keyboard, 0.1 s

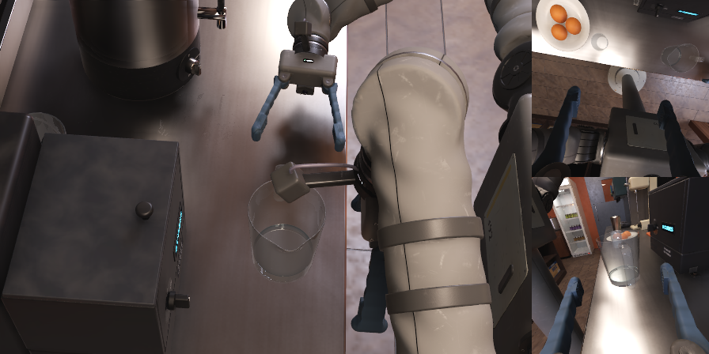R 88 1114 843, -13 11 -99, -99 0 13, 124. L 129 755 415, 0 100 0, 6 0 100, 124. Camera 2123, 3 83 56, 100 -3 0

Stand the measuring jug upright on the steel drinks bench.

esc
